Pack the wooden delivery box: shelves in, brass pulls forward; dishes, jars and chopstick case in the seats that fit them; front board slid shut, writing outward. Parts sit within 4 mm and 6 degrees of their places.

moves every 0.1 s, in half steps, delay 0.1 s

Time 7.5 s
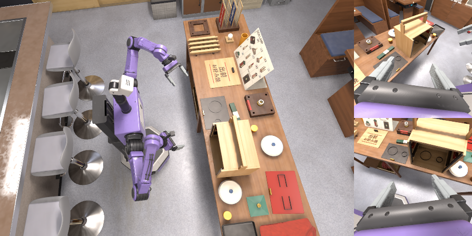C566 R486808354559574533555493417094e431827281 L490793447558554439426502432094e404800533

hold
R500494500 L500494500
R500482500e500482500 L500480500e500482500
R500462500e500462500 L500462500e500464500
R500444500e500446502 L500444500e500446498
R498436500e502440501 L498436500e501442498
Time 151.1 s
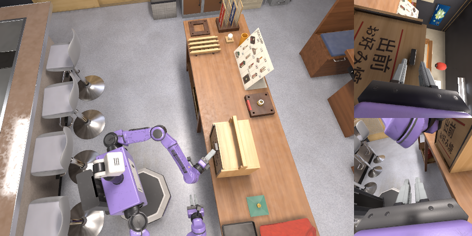C566 R508864279489552585599500513015e457818173 L541841343570500572501400500033e455811366

L456478412500542500500e494488526
L467482432500534500500e495504530
L479488456500524500500
L491492478
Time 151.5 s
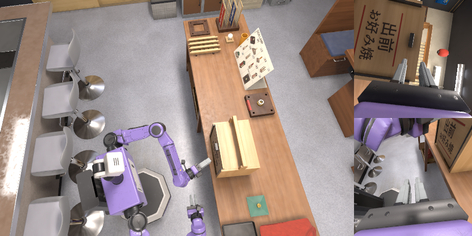C566 R508864279489552585599500513015e457818173 L534838329584501555501400500033e454808370

hold
hold
hold
hold
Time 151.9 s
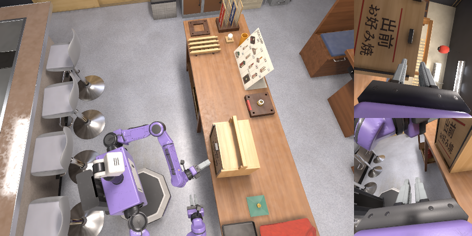C566 R508864279489552585599500513015e457818173 L533837327586501551501400500033e454808371

hold
hold
hold
hold
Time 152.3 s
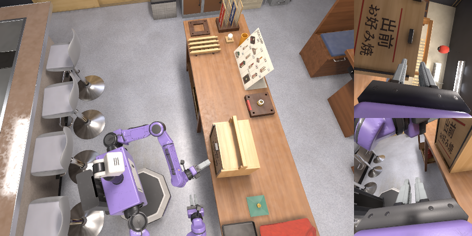C566 R508864279489552585599500513015e457818173 L533837327586501551501400500033e454808371

hold
hold
hold
hold
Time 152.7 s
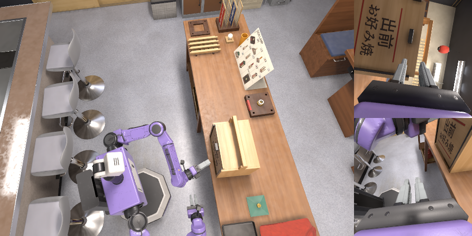C566 R508864279489552585599500513015e457818173 L533837327586501551501400500033e454808371

done
